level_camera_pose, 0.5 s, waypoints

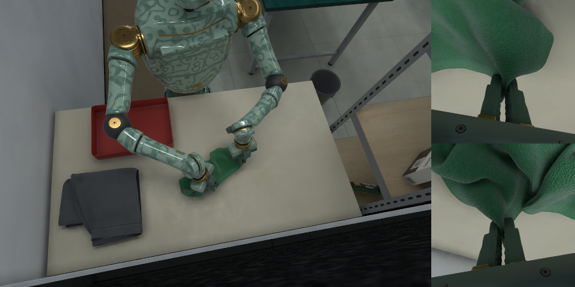R 43 1065 237, 36 92 -15, 39 0 92, 6. L 177 1069 352, 12 95 -28, 93 0 38, 8. Base. Camera 1136, 5 93 37, 100 -6 0
R511766309536592485539500592006 L544767338512595472593500538008 B500500500

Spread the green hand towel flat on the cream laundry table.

L544774338511596475593499536007
